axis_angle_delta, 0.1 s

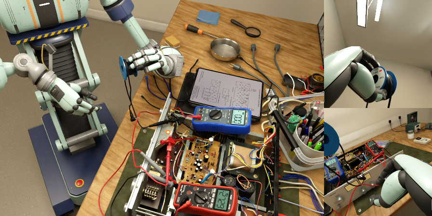R 470 27 219, 2 74 -67, 100 -3 0, 16, tips 15 25 124, 15 68 125, 6 44 74, -10 40 66. L 496 134 343, 6 -100 4, -49 -6 -87, 37, tips 15 -20 123, 24 -73 125, 5 -71 125, -10 -43 56. Camera 1066 -112 879, -55 35 -75, 49 87 5

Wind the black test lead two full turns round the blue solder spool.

right position: 0.0 0.0 0.0; gripper: 1.6; thumb: 0.0 0.0 0.0; index: 0.0 0.0 0.0; middle: 0.0 0.0 0.0; ring: 0.0 0.0 0.0
left position: 0.0 0.0 0.1; gripper: 2.2; thumb: 0.3 -2.5 -0.6; index: -0.2 1.2 -0.2; middle: 0.1 1.0 -0.3; ring: 0.0 0.1 0.1
